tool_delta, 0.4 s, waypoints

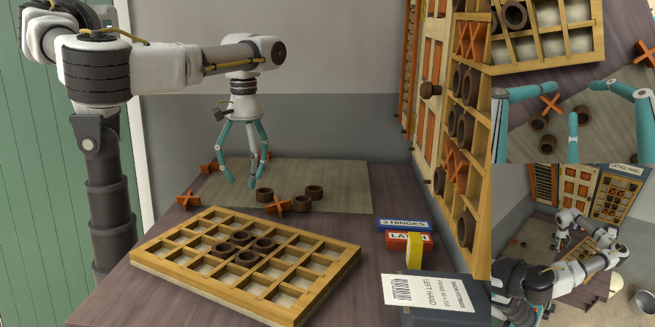R -11 362 953, 0 100 0, -28 0 96, 58, tips 0 -35 200, 31 18 200, -31 18 200. Base. Camera 458, -1 32 95, 100 4 0

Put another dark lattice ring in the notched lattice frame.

R444646500500500493499t500500500i500500500m500500500 B500500500
